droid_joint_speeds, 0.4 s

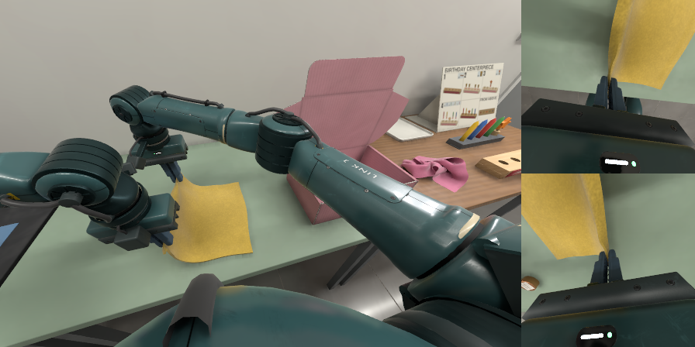R joints 89 -15 -81 45 78 -98 62, 521 109 896, 5 -7 -100, 6 100 -7, 4. L joints 103 44 -97 133 -88 82 86, 331 120 895, 11 -6 -99, -6 -100 5, 4. Torso joints 299. Base. Head -16 42. Camera 109 -20 1234, 72 -21 -67, -28 -96 0

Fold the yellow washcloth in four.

[-0.09, 0.76, 0.08, 0.91, 0.11, 0.10, 0.13, 1.00, 0.04, -0.80, 0.03, -0.40, 0.10, 0.15, 0.37, 1.00, -0.007, 0.000, 0.000, 0.000, 0.00, 0.00]
